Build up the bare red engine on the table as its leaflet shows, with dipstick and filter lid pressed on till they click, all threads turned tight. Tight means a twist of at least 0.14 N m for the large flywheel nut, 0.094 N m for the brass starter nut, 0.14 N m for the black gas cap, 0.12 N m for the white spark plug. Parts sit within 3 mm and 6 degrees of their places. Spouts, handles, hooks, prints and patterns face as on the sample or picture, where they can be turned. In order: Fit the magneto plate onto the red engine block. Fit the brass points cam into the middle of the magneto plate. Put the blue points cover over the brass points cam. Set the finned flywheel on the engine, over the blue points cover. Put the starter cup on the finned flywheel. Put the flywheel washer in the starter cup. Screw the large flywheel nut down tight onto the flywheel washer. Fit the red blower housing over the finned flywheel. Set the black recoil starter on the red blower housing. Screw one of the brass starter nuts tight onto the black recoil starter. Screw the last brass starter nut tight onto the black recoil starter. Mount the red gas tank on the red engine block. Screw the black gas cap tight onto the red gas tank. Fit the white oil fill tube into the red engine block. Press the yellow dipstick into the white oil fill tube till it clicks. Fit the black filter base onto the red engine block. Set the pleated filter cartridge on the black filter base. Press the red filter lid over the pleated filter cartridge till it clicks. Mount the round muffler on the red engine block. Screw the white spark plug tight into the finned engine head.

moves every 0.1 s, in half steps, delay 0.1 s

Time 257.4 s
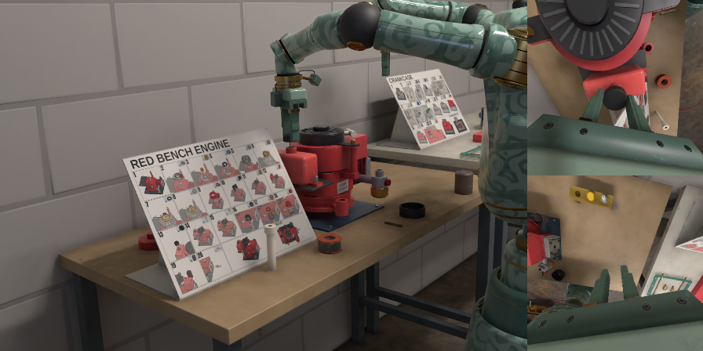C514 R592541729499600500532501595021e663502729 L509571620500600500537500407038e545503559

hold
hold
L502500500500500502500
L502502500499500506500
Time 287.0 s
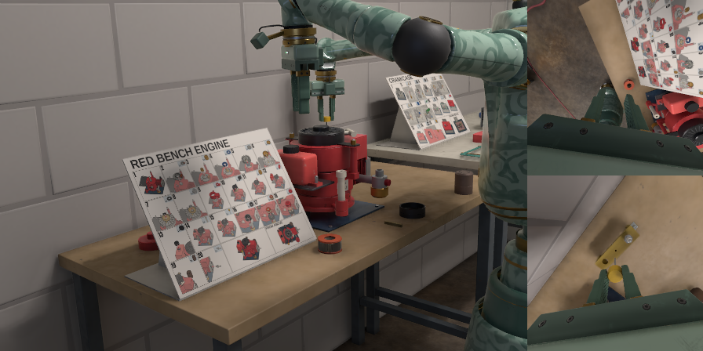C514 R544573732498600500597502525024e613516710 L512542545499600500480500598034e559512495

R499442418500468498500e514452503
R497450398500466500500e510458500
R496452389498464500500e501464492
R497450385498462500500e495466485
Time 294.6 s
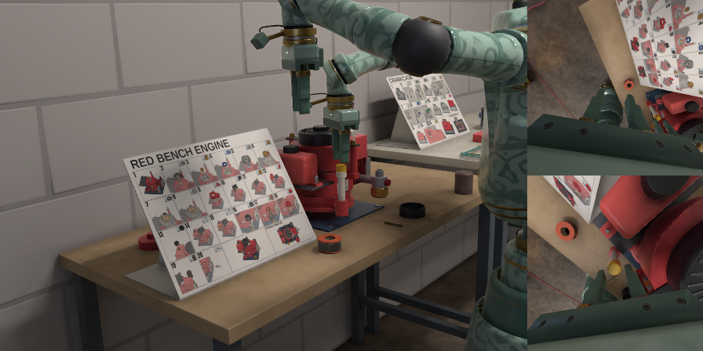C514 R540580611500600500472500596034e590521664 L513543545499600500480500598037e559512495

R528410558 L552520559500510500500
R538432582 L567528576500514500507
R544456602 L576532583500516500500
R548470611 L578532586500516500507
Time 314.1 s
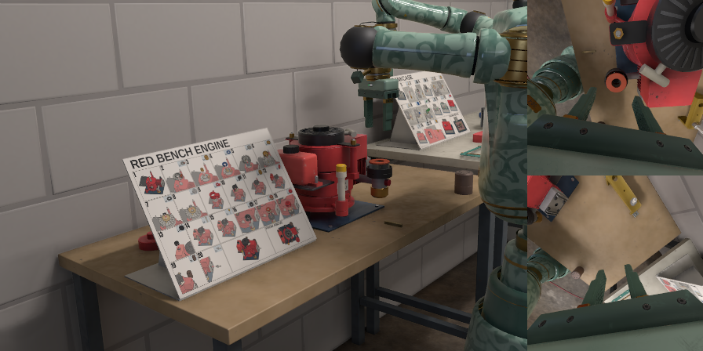C514 R592542728499600499471500596034e662507730 L567567639499600500452499588064e547514571

L444470406
L440472397
L439474393
L439474391
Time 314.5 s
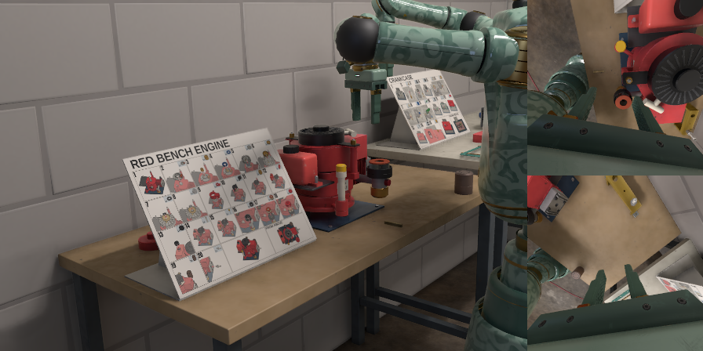C514 R592542728499600499471500596034e662507730 L555560619499600501452499588064e543509551

L437474391
L435474392
L437474393
L437474393
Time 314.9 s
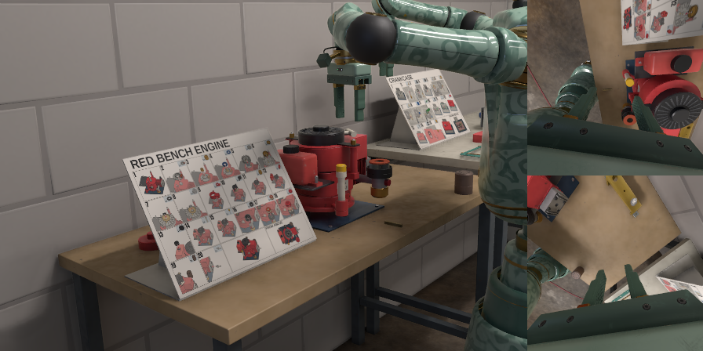C514 R592542728499600499471500596034e662507730 L542555596500600501452499588064e544508526

L437474391500500502500
L435474390
L435474390
L435474392
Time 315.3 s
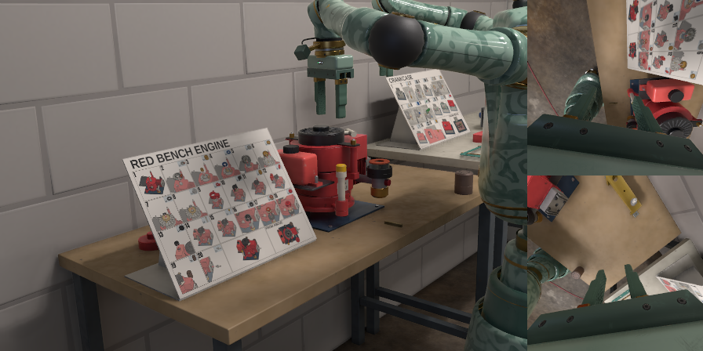C514 R592542728499600499471500596034e662507730 L528549572499600501452499588064e551509507

L438476395
L441476400
L454482420
L468488443
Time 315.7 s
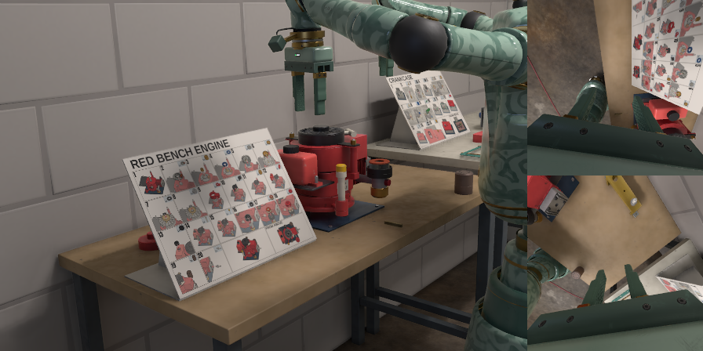C514 R592542728499600499471500596034e662507730 L516543551499600501452499588064e558510496

L482492468
L492496488
hold
hold
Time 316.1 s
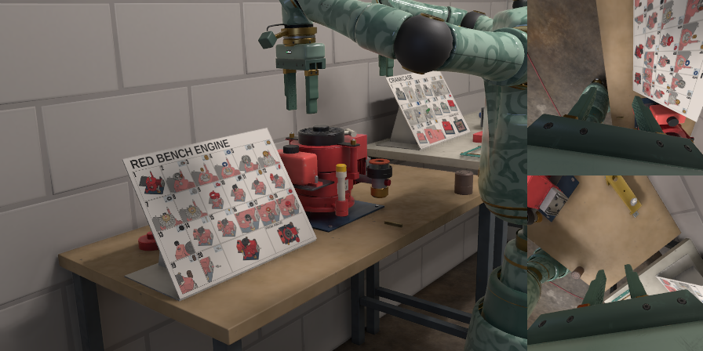C514 R592542728499600499471500596034e662507730 L512542545499600501452499588064e559511494

hold
B502502502
B505508506
B509515511
B513521517
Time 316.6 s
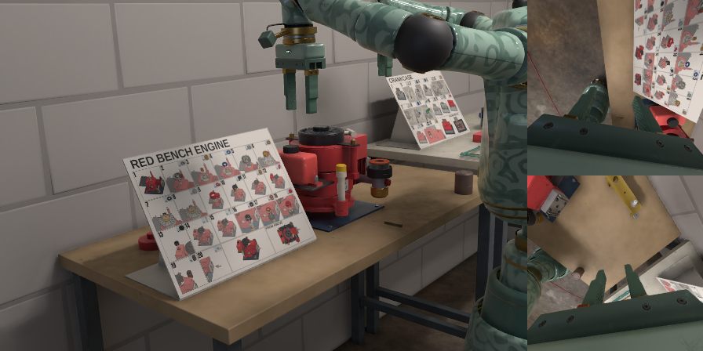C514 R590542727499600499470500596034e660507730 L512542544499600500451499587064e558511493

B517526521
B520530524
B522534527
B523537529
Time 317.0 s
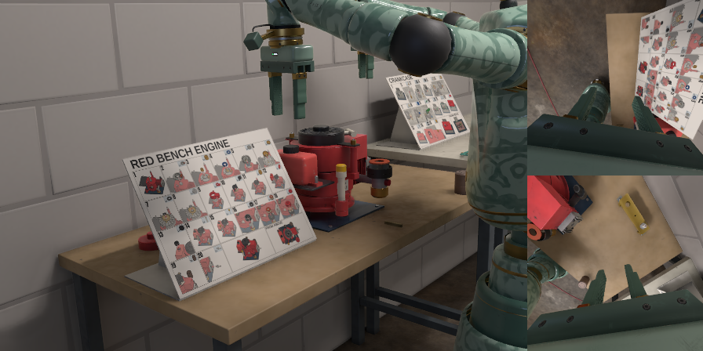C514 R571542715499600499465500594034e641507722 L504542527499600500446499584064e554511480

B524538530
B524538531
B524537530
B522535527
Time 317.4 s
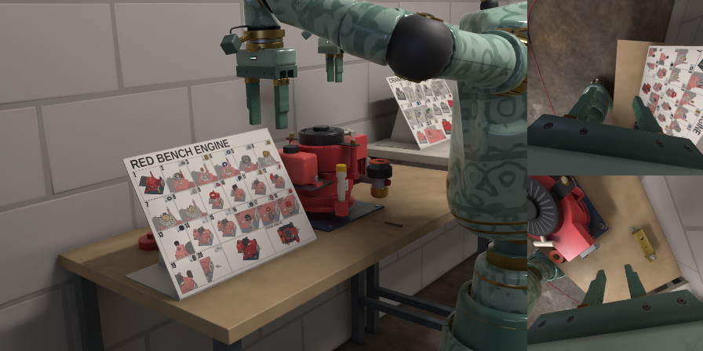C514 R544542695499600499456500590034e613507708 L494542502499600500439499579064e548511459

B520532525
B517527522
B514522518
B511516513
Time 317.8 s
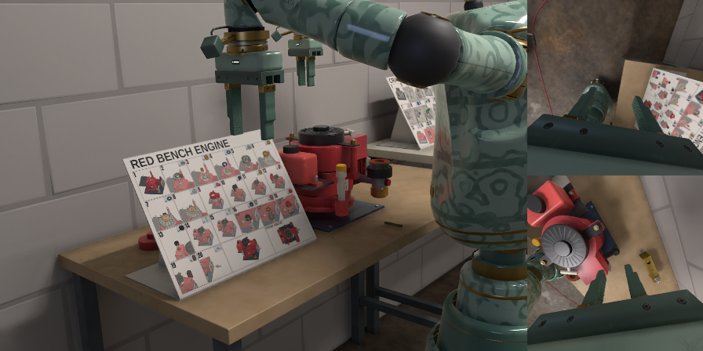C514 R523542676499600499450500586034e591507695 L488543479499600500433499574064e545511442

B507509507
B502504503
B502502502
B505504505
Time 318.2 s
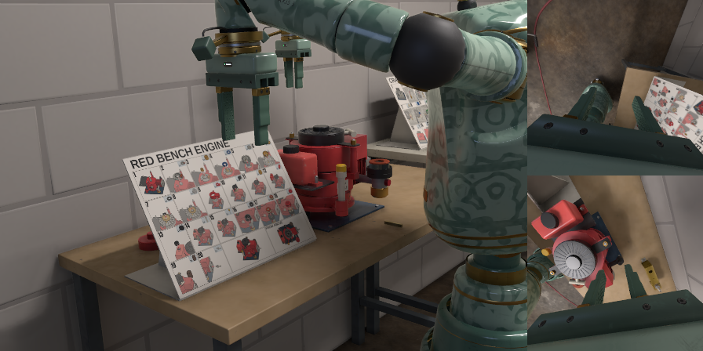C514 R516542670500600499447500585034e583507690 L486543472499600500431499572064e545511435

B509508508
B513512511
B516514514
B518516516
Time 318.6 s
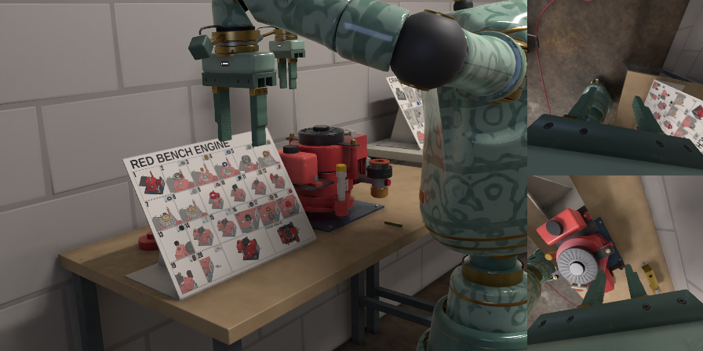C514 R510542665499600499445500584034e576507687 L484542467499600500429499571064e543511431

B521518518
B523520520
B524522522
B525523523
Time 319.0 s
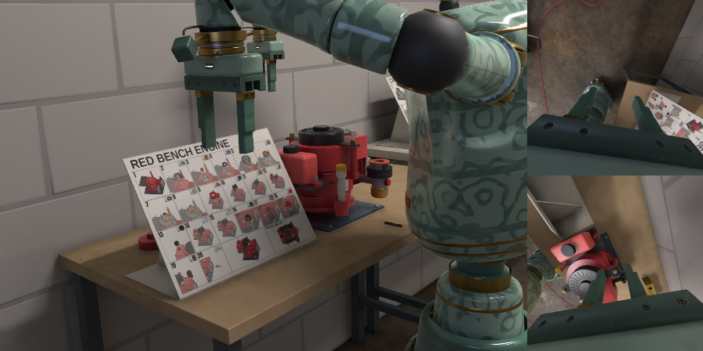C514 R494542653499600499441500581034e559507678 L480542453499600500425499567064e540511421

B526524523
B526523523
B526523523
B525522523
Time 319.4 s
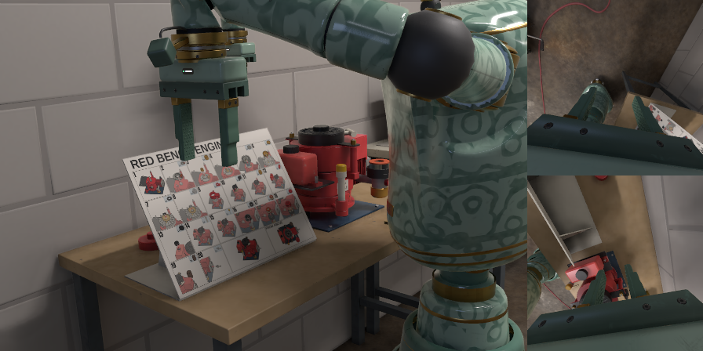C514 R475542635499600499435500576034e538507665 L474542435499600500421499561064e537511407

B524521521
B522520520
B520518518
B517516516
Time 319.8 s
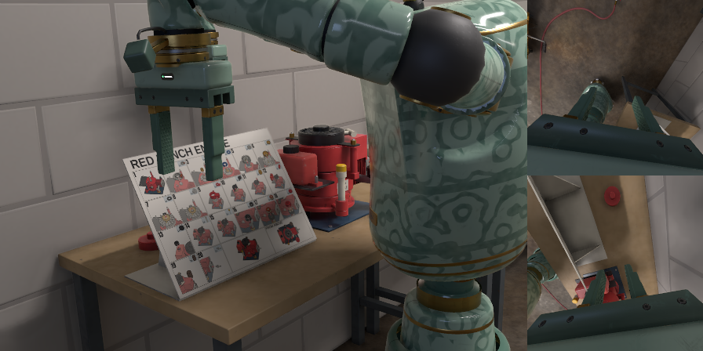C514 R458542618500600499431500572034e520507652 L471542418499600500417499556064e536511395

B514513513
B511510510
B508507507
B505504504
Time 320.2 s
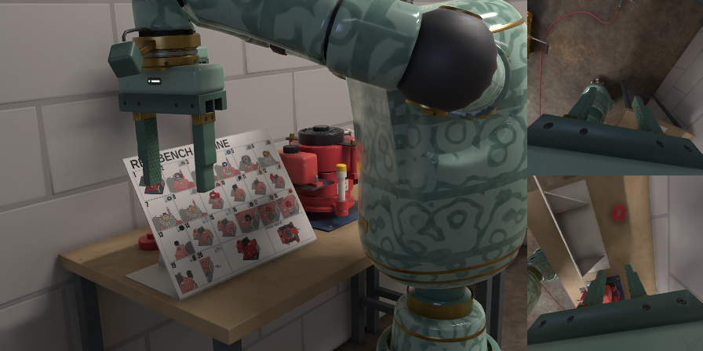C514 R449542606500600499428500569034e509507643 L470542407499600500415499553064e535511386

hold
hold
hold
hold
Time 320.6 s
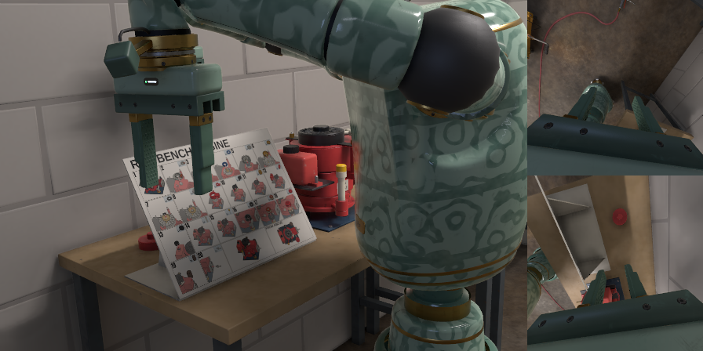C514 R447542604500600499427500569034e507507641 L469542406499600500415499552064e535511385

hold
R493522496500504500500
R482548493500510500503
R471578488500516500500
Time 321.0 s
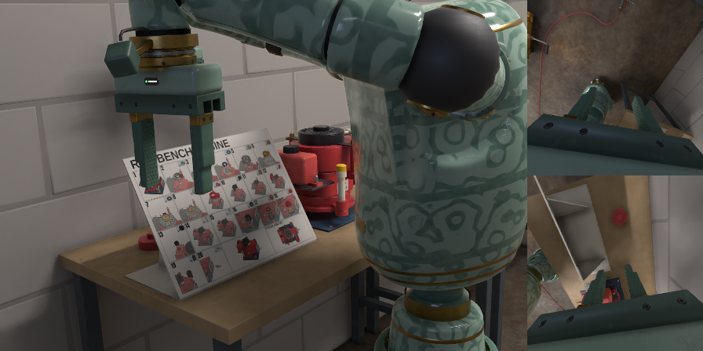C514 R446543604500600499428500569034e506508641 L469542406499600500415499552064e535511385

R462598483500522500500
R457608482500524503500
R457610482500524503503
R459612481499524502500
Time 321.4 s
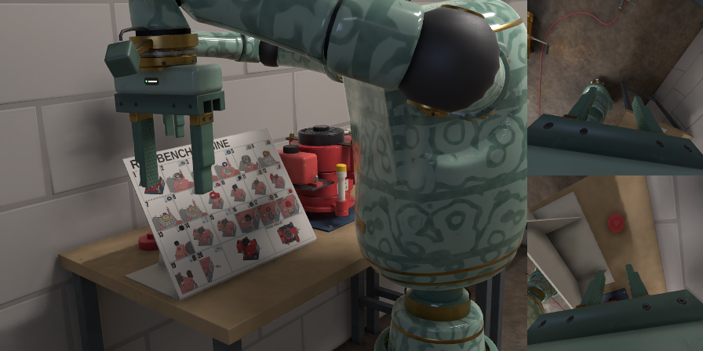C514 R438563601500600499439501580037e501515638 L469542406499600500415499552064e535511385

R457612479499524502500
R456612481500524503500
R457610482500524503500
R460606482500522503500
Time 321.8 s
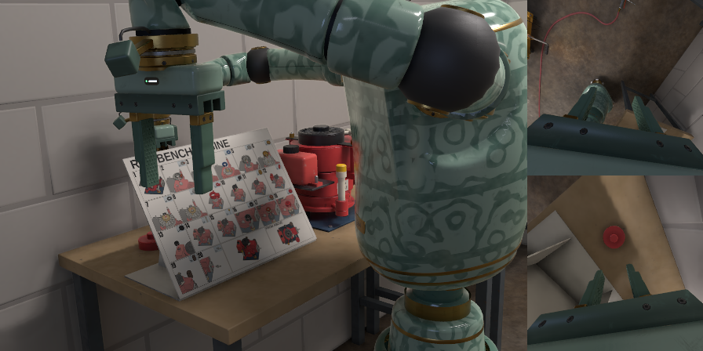C514 R429588596500600499455501589040e493525631 L469542406499600500415499552064e535511385

R466598484500520503500
R477578490500516503500e479532463
R488552495500512503500
R496524499
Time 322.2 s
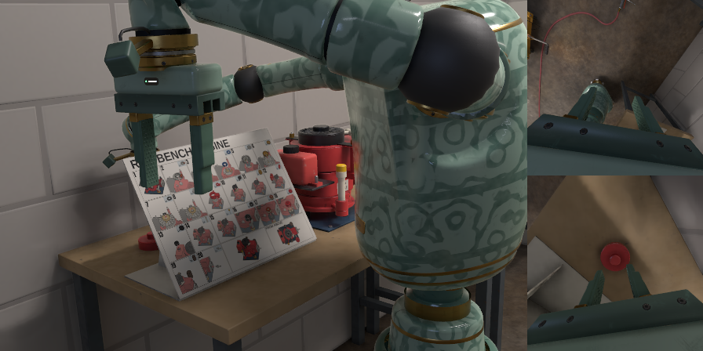C514 R421609593500600499469501595040e486535621 L469542406499600500415499552064e535511385

R500508500500502500500
hold
hold
R502520501
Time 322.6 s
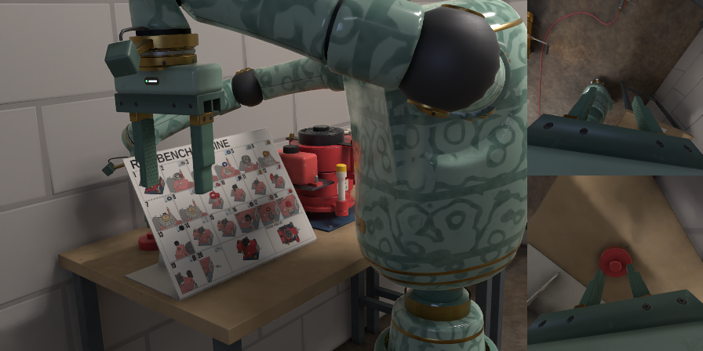C514 R421612593499600499471501596040e485536620 L469542406499600500415499552064e535511385

R502540501500500503500
R500540500
R500528500
R503514500
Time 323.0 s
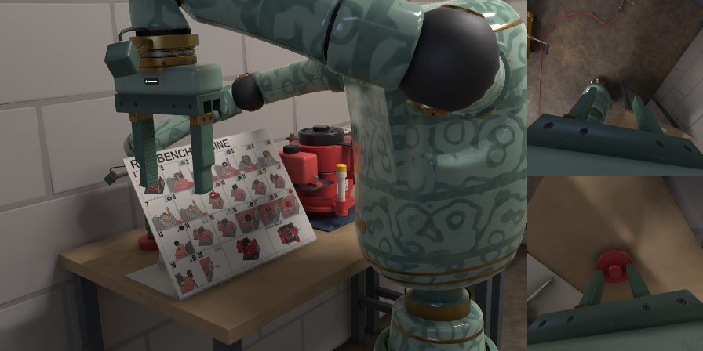C514 R421619593498600499472501596040e485539618 L469542406499600500415499552064e535511385

hold
R500500500
hold
R500498500500500500460
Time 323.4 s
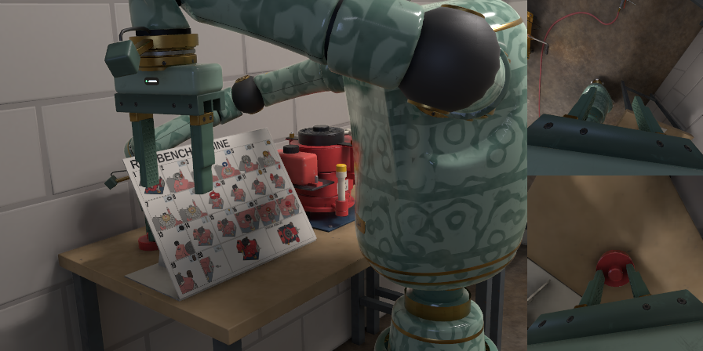C514 R421621593498600499471500596040e485541618 L469542406499600500415499552064e535511385

hold
hold
hold
R503492500
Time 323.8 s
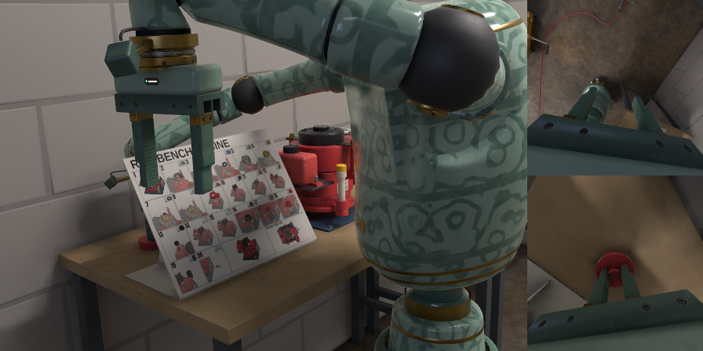C514 R421621593498600499471500596023e485541618 L469542406499600500415499552064e535511385

R501480498
R500456500
R503432500
R507414498
